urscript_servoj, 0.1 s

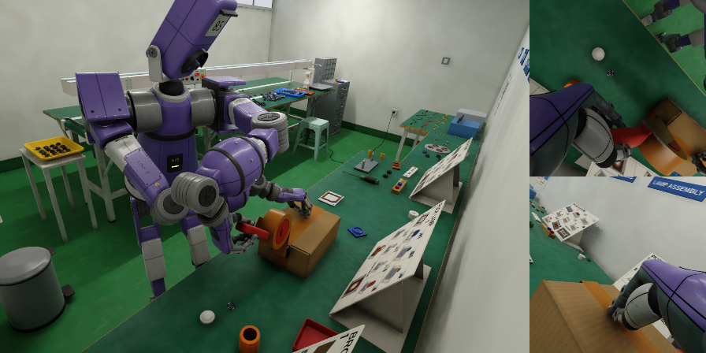R joints 60 -16 -93 82 -11 -46 59, 304 377 916, 27 43 -86, 44 74 51, 0, tips 12 48 122, 22 50 126, 3 53 126, -12 51 122. L joints 111 -1 -101 69 87 -113 -13, 454 44 1057, -12 93 -34, -8 33 94, 18, tips 16 -28 124, 22 -63 127, 3 -60 125, -12 -49 120. Torso joints 486. Base. Camera 953 -280 1522, -72 52 -46, 55 83 8
servoj([1.0458, -0.2719, -1.6205, 1.4298, -0.1915, -0.7969, 1.0320]) # right
rq_move(255) # right
set_thumb([0.012, 0.048, 0.122]) # right
set_index([0.022, 0.050, 0.126]) # right
set_middle([0.003, 0.053, 0.126]) # right
set_ring([-0.012, 0.051, 0.122]) # right
servoj([1.9450, -0.0239, -1.7566, 1.1994, 1.5169, -1.9669, -0.2325]) # left
rq_move(206) # left
set_thumb([0.016, -0.028, 0.124]) # left
set_index([0.022, -0.063, 0.127]) # left
set_middle([0.003, -0.060, 0.125]) # left
set_ring([-0.012, -0.049, 0.120]) # left
set_torso([0.486])
set_base([0.000, 0.000, 0.0000])

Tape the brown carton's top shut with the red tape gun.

servoj([1.0427, -0.2710, -1.6215, 1.4223, -0.1899, -0.7976, 1.0334]) # right
set_thumb([0.016, 0.051, 0.121]) # right
set_index([0.021, 0.043, 0.123]) # right
set_middle([0.004, 0.049, 0.124]) # right
set_ring([-0.012, 0.049, 0.122]) # right
servoj([1.9173, -0.0471, -1.7866, 1.1617, 1.5019, -1.9850, -0.2467]) # left
rq_move(246) # left
set_thumb([0.012, -0.057, 0.113]) # left
set_index([0.020, -0.041, 0.119]) # left
set_middle([0.005, -0.045, 0.119]) # left
set_ring([-0.012, -0.049, 0.119]) # left
set_base([0.000, 0.000, 0.0001])
